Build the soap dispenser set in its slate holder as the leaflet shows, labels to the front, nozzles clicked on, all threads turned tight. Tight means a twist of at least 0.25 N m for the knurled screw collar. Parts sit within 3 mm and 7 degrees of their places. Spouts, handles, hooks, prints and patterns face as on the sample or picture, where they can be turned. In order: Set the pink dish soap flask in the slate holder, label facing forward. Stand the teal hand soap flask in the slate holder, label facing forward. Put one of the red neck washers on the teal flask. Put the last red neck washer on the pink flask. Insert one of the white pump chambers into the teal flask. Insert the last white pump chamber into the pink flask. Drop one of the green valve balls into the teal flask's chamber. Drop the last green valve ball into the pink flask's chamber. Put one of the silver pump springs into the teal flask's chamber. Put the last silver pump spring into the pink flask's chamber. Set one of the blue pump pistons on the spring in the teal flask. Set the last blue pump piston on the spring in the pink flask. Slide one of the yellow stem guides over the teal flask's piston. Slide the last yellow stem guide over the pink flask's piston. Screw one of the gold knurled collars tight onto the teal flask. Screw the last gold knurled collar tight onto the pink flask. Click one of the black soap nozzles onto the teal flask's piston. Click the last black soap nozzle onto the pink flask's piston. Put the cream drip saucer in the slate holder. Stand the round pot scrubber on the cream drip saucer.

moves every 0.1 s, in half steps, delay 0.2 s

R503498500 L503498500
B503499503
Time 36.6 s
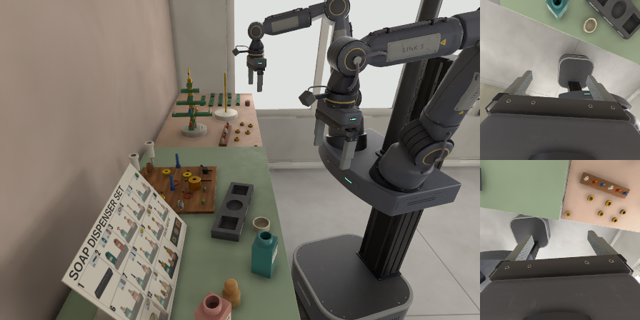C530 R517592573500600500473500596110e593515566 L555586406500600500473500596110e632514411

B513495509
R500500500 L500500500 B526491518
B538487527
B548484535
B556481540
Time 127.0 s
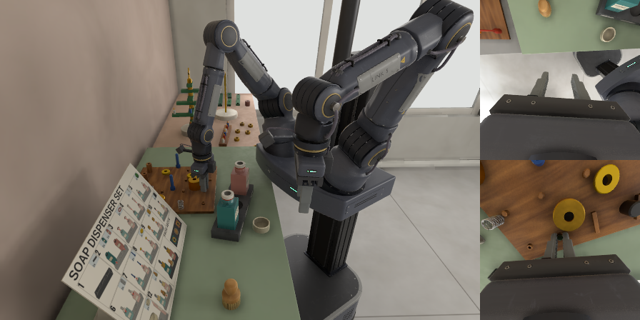C530 R467660475500600500527500596010e486530499 L533598377500600500512500599046e599514411

R512438501e532464542
R523420499500498500500
R537410497
R549412496500498500500
R561418494
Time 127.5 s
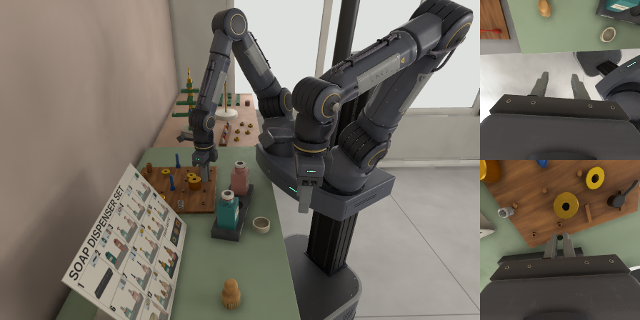C530 R470647474500600499527501596010e493523507 L533598377500600500512500599046e599514411

R569424495501498498500
R578432494501498498500
R582440492500498500500
R581460493500498500500
R573480493
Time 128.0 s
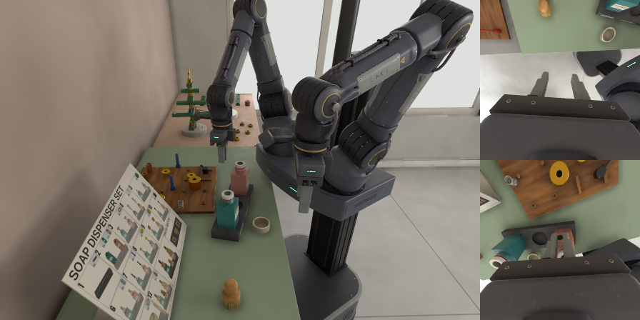C530 R487626472500600500525500597010e509513522 L533598377500600500512500599046e599514411

R551504494
R526518498
R509516501
hold
R502500501
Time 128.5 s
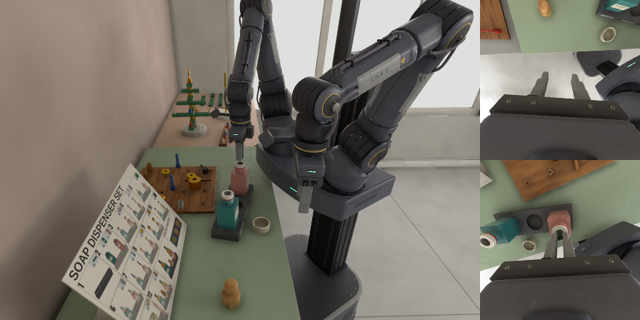C530 R500625471500600500525500597010e514511525 L533599376500600500512500599046e599514411

hold
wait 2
R502506501
R502512501
R502514501
R500512500500500500511
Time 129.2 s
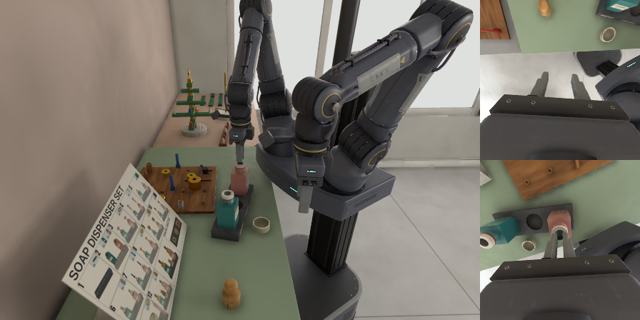C530 R500626471500600500525500597010e514511524 L533598377500600500512500599046e599514411

hold
R502502501
R502500501
hold
hold
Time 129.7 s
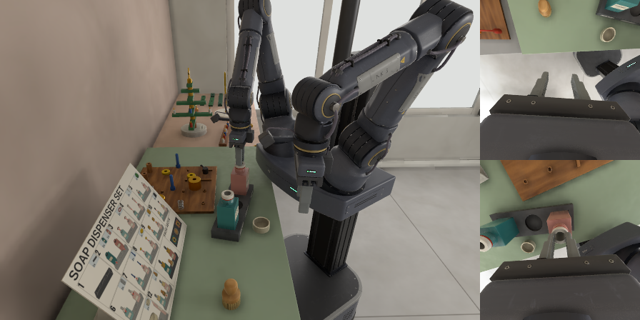C530 R500628470500600500525500597021e513512521 L533599377500600500512500599046e599514411

hold
hold
hold
R496482502
R486466502
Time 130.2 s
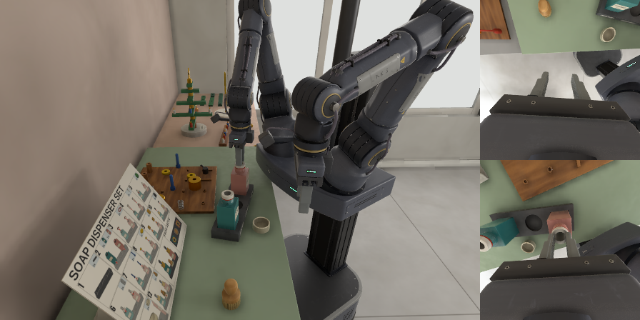C530 R500629470500600500525500597021e513512521 L533599377500600500512500599046e599514411

R459462503
R427470502500498500512
R404486504
R397502503
R393512503
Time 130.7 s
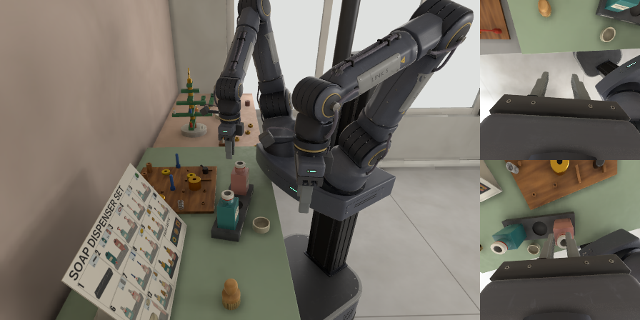C530 R492622470500600500524500597021e513512526 L533598377500600500512500599046e599514411

R393518503
R397522503
R399526504
R397530503499498502500
R396532502
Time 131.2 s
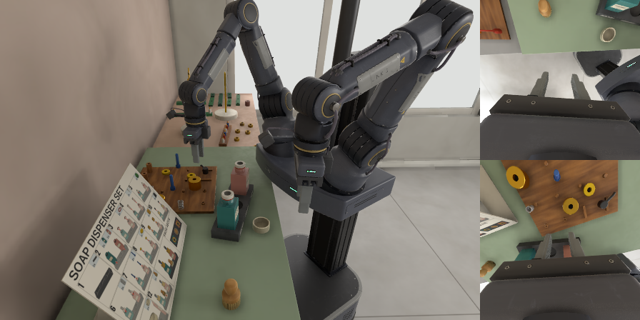C530 R462626471500600500524500597033e502516518 L533598377500600500512500599046e599514411

R398536502
R400540503
R403546502
R408550501
R420558502
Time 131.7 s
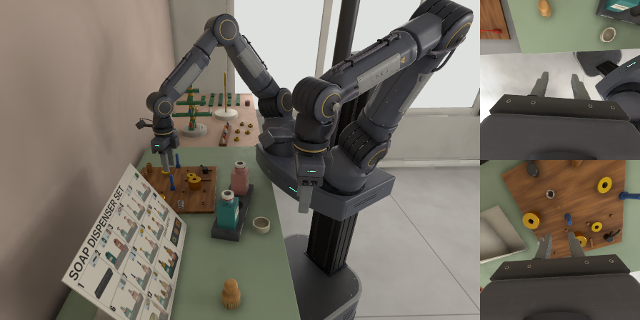C530 R435635472500600500523500597033e486527509 L533599377500600500512500599046e599514411

R436560501499498502500
R458552500
R480538501
R496518499
hold
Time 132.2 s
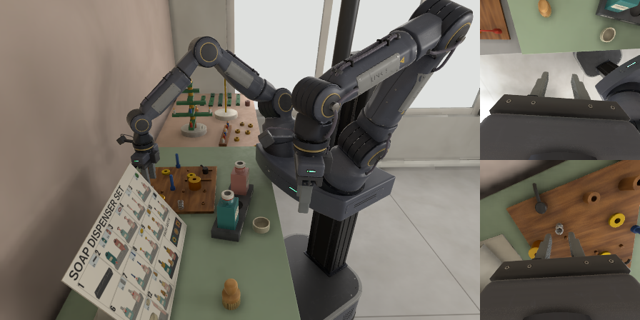C530 R418650472500600500522500598033e472542504 L533598377500600500512500599046e599514411

R502500501
hold
hold
hold
R503498500
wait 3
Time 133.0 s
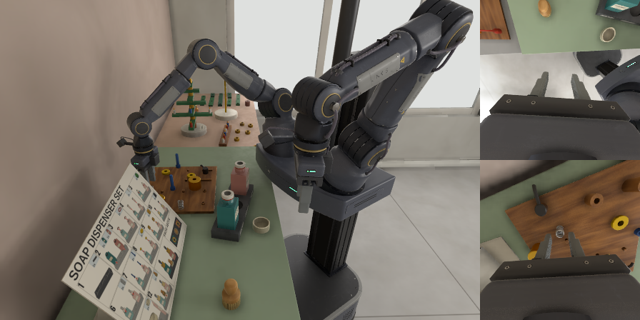C530 R418651472500600499522501598033e471543503 L533598377500600500512500599046e599514411

R502510501
R502524501
R502530501
R500522500
R502512501
hold
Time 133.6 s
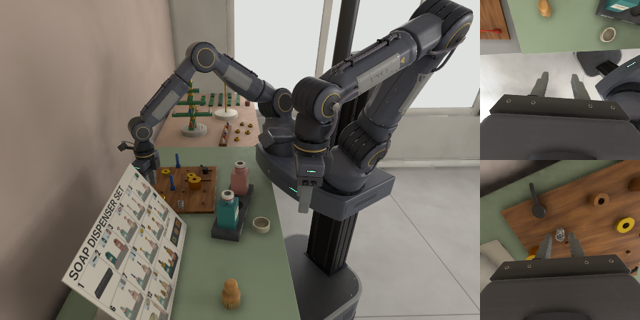C530 R418656472500600499522501598033e469545502 L533598377500600500512500599046e599514411

hold
R500498500500500500476
hold
R502500501
hold
hold
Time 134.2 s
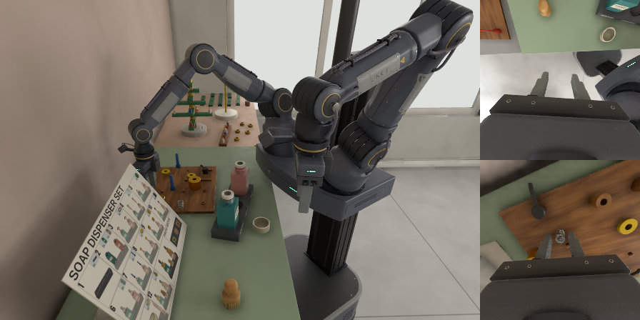C530 R418657472500600499522501598033e469547502 L533598377500600500512500599046e599514411

hold
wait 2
R503480500
R510458497
R529436484
R552426471
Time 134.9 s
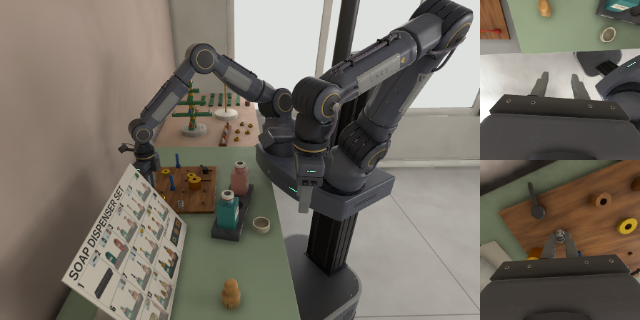C530 R418656472500600499522501598017e469546502 L533599377500600500512500599046e599514411

R569426461
R578432455
R583440451501498498500
R587444449
R589448447
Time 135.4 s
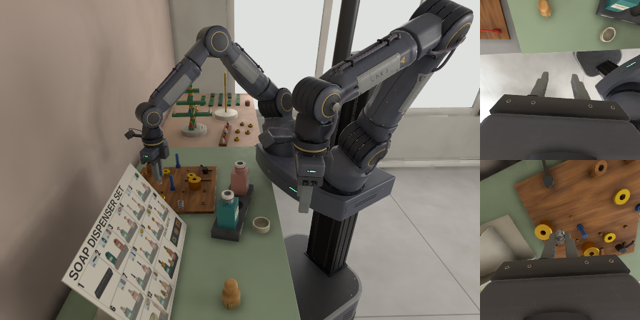C530 R429641465499600499522501598017e481533502 L533598377500600500512500599046e599514411

R592450445
R591454447500498500500
R592456445
R594460446
R595464445
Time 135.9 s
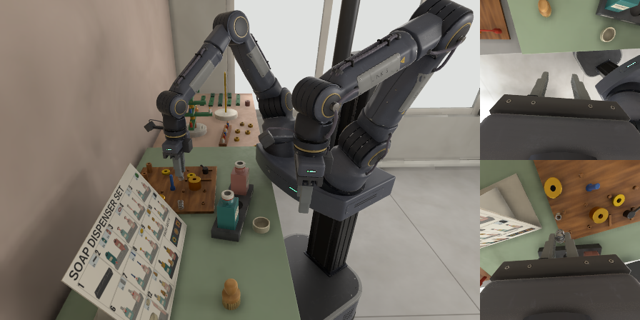C530 R452627451500600500521500598017e495523500 L533598377500600500512500599046e599514411

R595468445
R596474443
R592490445500498500500
R582506453
R556520469
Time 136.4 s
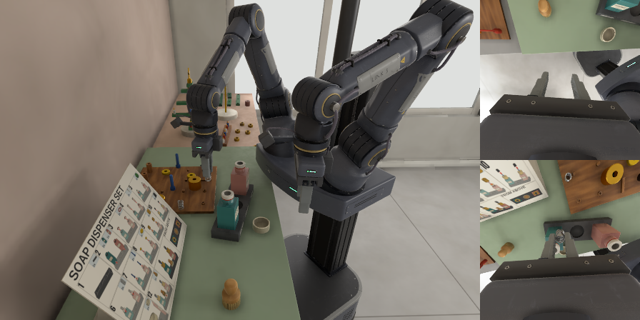C530 R478617435500600500520500598017e507519496 L533599377500600500512500599046e599514411

R532526483e498510479
R510520497e490508490
Re495504497
hold
hold
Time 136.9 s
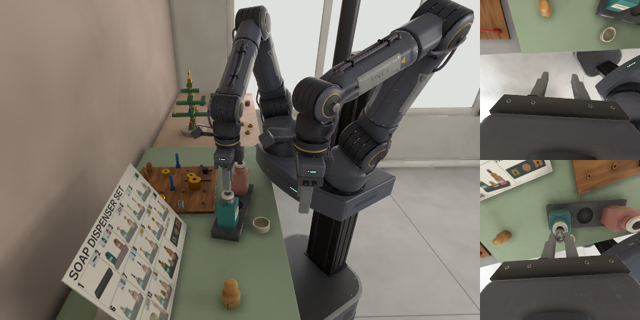C530 R491621427499600500519500598017e510520490 L533599376500600500512500599046e599514411

hold
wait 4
R499500504
R500504503
R500506503
R500508503
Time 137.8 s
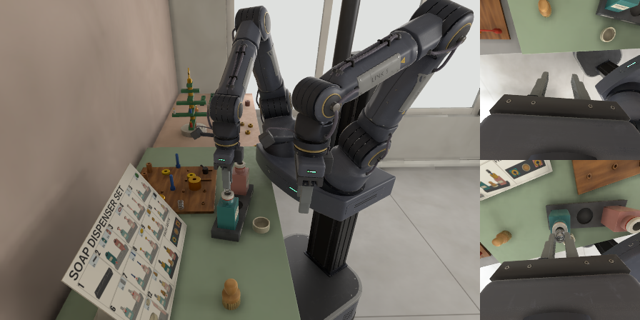C530 R491622427500600500519500598017e510520490 L533599376500600500512500599046e599514411

R500510503
R500510503
R500510503
R499510502
R499510502
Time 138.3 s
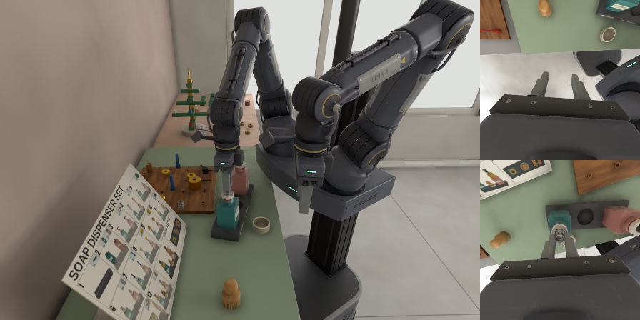C530 R491624427500600500519500598017e510521489 L533599376500600500512500599046e599514411

R502510501
R502510501
R500510503
R500508503500500500510
hold
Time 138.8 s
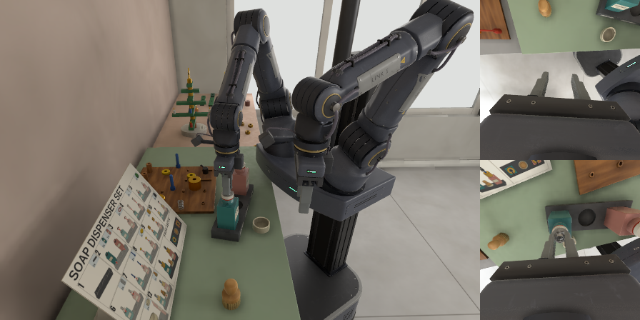C530 R490627427500600500519500598017e509522487 L533599376500600500512500599046e599514411

R500502503
R500500503
hold
hold
hold
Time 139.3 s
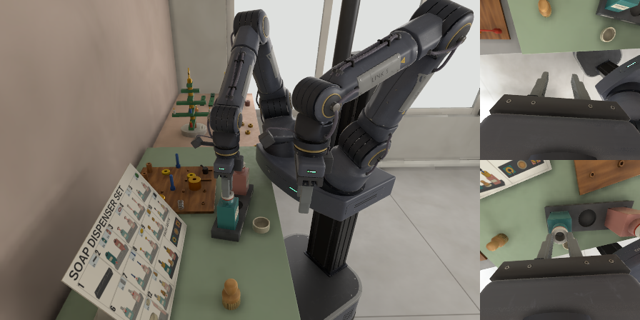C530 R490628427500600500519500598027e509522487 L533599376500600500512500599046e599514411

hold
R497480505
R489462509
R464462523
R435478540500498500506
R417504549
R409526553
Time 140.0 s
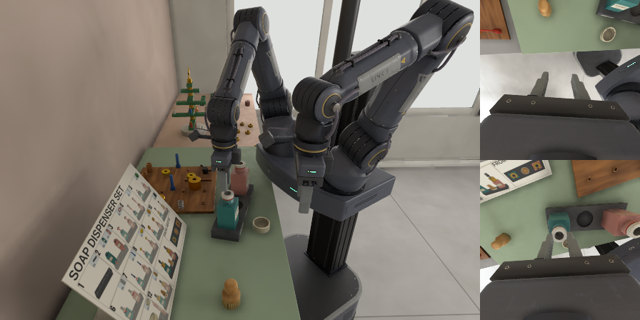C530 R489624428500600500519500598027e508521491 L533599376500600500512500599046e599514411

R409542553500498500500
R413550551
R417560549
R420568547
R435574540500498500500
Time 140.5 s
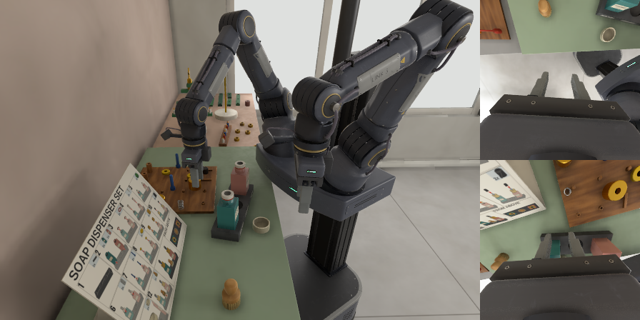C530 R465630441500600500517500598033e497524495 L533599377500600500512500599046e599514411

R449574530
R469564520
R486544510499500502500
R498522503
hold
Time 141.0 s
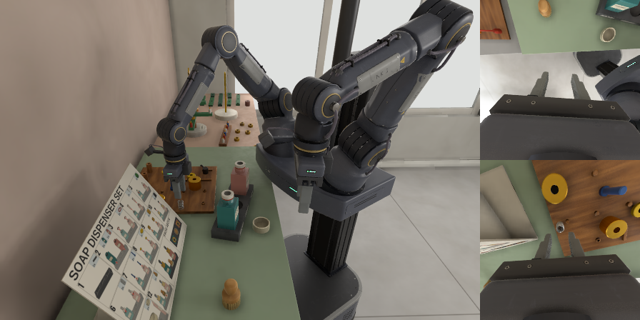C530 R449648450501600500516499599033e485534492 L533599377500600500512500599046e599514411

hold
hold
hold
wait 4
R502512501
R502526501
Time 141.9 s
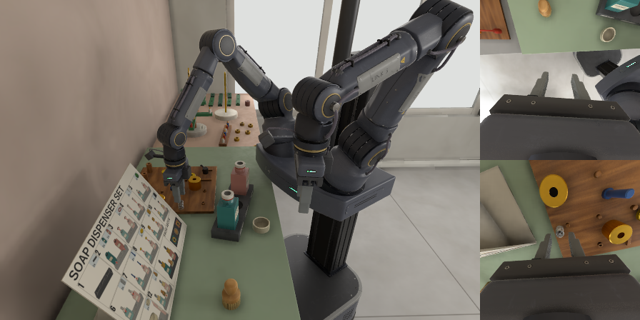C530 R449651451500600500517500599033e484535491 L533599377500600500512500599046e599514411

R500530500
R500524500
R502512501
hold
hold
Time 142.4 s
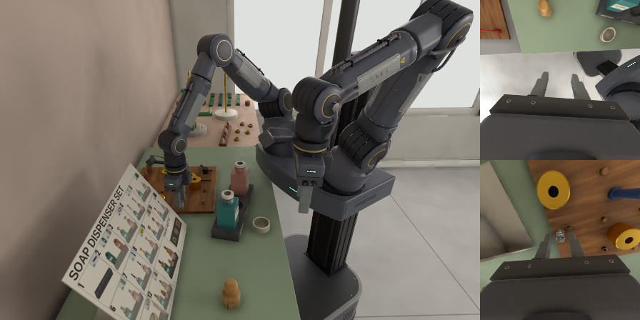C530 R449657450500600500516500599033e482538489 L533599377500600500512500599046e599514411

R500498503500500500475
R500500503
hold
hold
hold
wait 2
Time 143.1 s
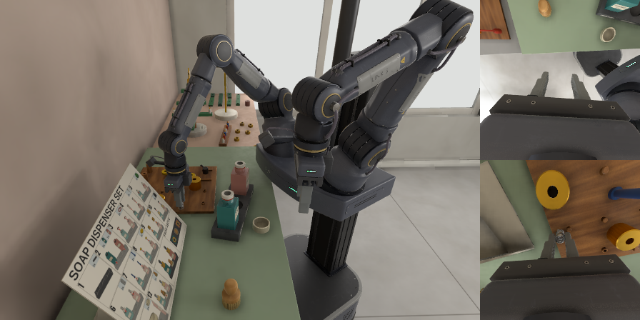C530 R449658451500600500517500599018e482539489 L533599377500600500512500599046e599514411

hold
R503480502
R508458503
R523434509
R542420517
R560414525
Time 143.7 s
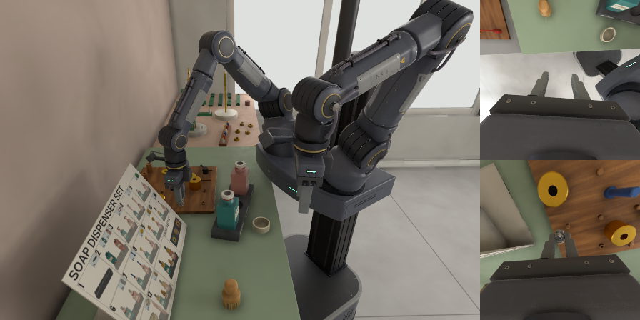C530 R449654451500600500517500599018e483536490 L533599377500600500512500599046e599514411

R573416532
R581424535
R582430536
R588434535
R591440537
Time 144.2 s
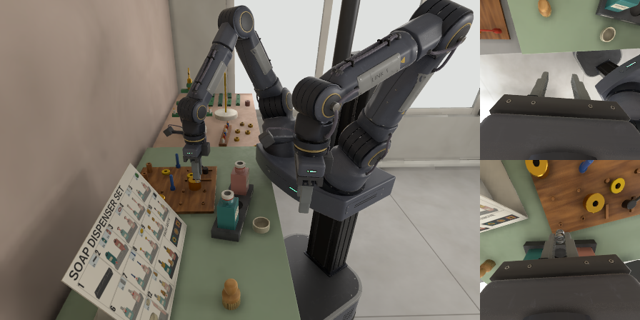C530 R464633457500600500517500599018e498521503 L533598377500600500512500599046e599514411

R594446540
R594456540
R593474539501502498500
R582494533
R557516523
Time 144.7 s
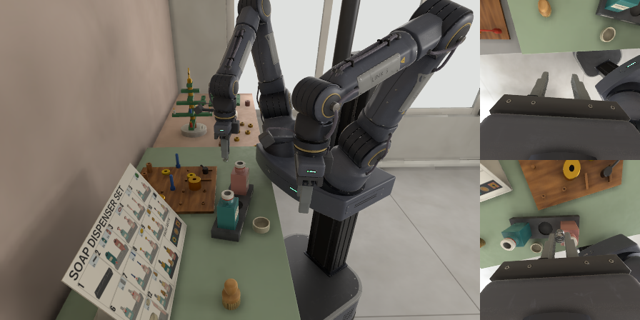C530 R490618467499600500517500599018e513512523 L533598377500600500512500599046e599514411

R528528512
R511522505
hold
hold
hold
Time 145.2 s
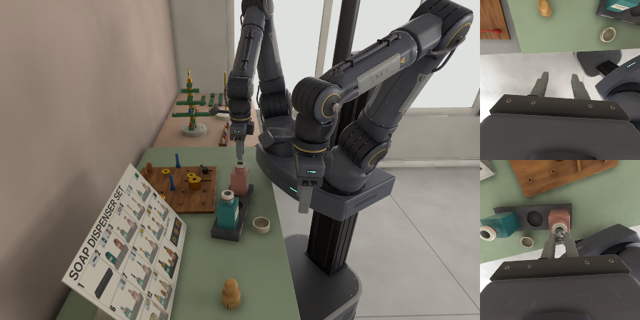C530 R500622471500600501517499598018e516511527 L533599376500600500512500599046e599514411

R499500502
R500504500
R500506500
R502508501
R502510501
R502512501
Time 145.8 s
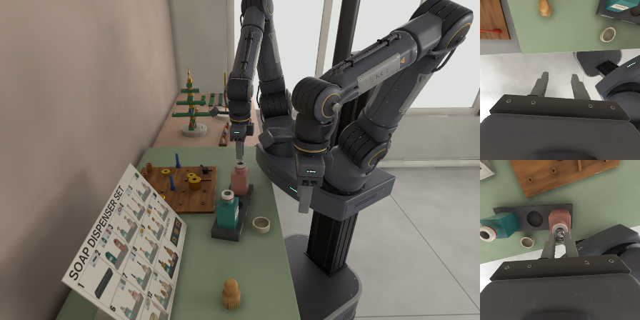C530 R500623470500600500517500598018e515511526 L533599377500600500512500599046e599514411

R502510501
R502510501
R502510501
R500510503
R500510503
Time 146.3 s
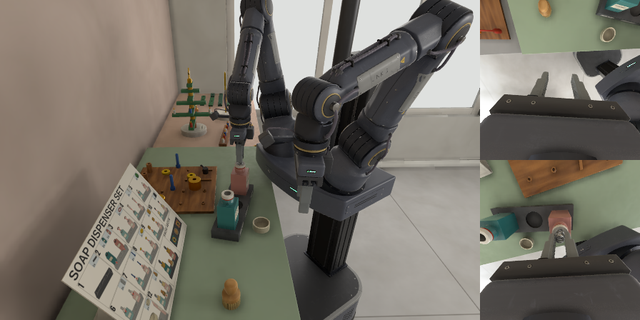C530 R500626470500600500517500598018e515511524 L533599377500600500512500599046e599514411

R500510503
R502508501499500502510
R503504502
hold
hold
